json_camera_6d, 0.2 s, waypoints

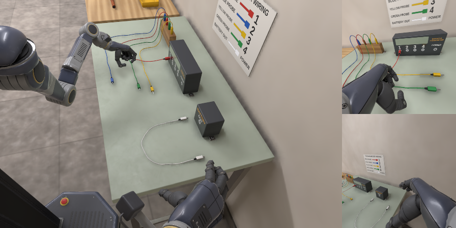R 36 138 472, -15 -9 98, 89 -45 9, 96, tips 15 -12 123, 21 106 124, 4 106 125, -13 107 122, -28 104 102. L -211 -244 1131, 27 82 50, -74 51 -44, 16, tips 17 -25 106, 17 -68 108, 6 -44 74, -10 -40 66, -21 -40 59. Base. Camera 800, 7 -63 -78
{"right": {"position": [0.036, 0.138, 0.472], "rotation": [-0.434, -0.889, -0.147, 0.889, -0.449, 0.093], "gripper": 0.096, "thumb": [0.015, -0.012, 0.123], "index": [0.021, 0.106, 0.124], "middle": [0.004, 0.106, 0.125], "ring": [-0.013, 0.107, 0.122], "little": [-0.028, 0.104, 0.102]}, "left": {"position": [-0.211, -0.244, 1.131], "rotation": [0.617, 0.248, -0.746, -0.738, 0.511, -0.441], "gripper": 0.016, "thumb": [0.017, -0.025, 0.106], "index": [0.017, -0.068, 0.108], "middle": [0.006, -0.044, 0.074], "ring": [-0.010, -0.040, 0.066], "little": [-0.021, -0.040, 0.059]}, "base": [0.000, 0.000, 0.000]}

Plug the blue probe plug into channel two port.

{"right": {"position": [0.036, 0.138, 0.472], "rotation": [-0.434, -0.889, -0.147, 0.889, -0.449, 0.092], "gripper": 0.096, "thumb": [0.015, -0.012, 0.123], "index": [0.021, 0.106, 0.124], "middle": [0.004, 0.106, 0.125], "ring": [-0.013, 0.107, 0.122], "little": [-0.028, 0.104, 0.102]}, "left": {"position": [-0.247, -0.225, 1.129], "rotation": [0.451, 0.314, -0.835, -0.874, 0.345, -0.342], "gripper": 0.016, "thumb": [0.017, -0.026, 0.106], "index": [0.017, -0.068, 0.108], "middle": [0.006, -0.044, 0.073], "ring": [-0.010, -0.040, 0.066], "little": [-0.022, -0.039, 0.059]}, "base": [0.000, 0.000, 0.000]}
